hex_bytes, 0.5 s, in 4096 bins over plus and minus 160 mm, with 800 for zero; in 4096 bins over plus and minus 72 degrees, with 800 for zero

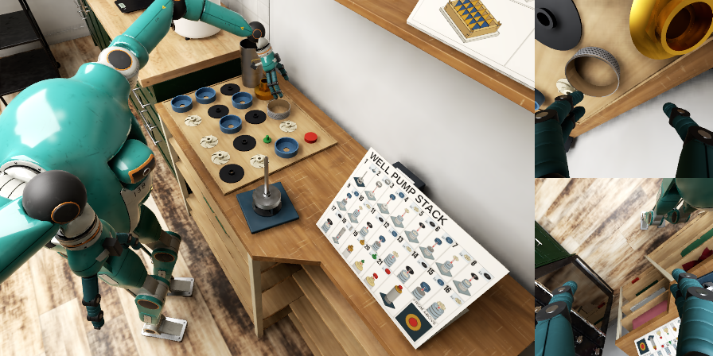R -276 595 283, 0 100 -1, 10 1 99, 126, tips 0 -75 146, 12 74 147, -12 74 147. L 54 828 1222, 43 89 -13, 28 0 96, 110, tips 0 64 146, 12 -63 147, -12 -63 147. Base. Camera 1730, 0 75 66, 100 1 0

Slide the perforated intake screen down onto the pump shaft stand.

80080080080080080000080080080080080080080080080094B6E39CC80080080020C800800800800800800800800800800800800
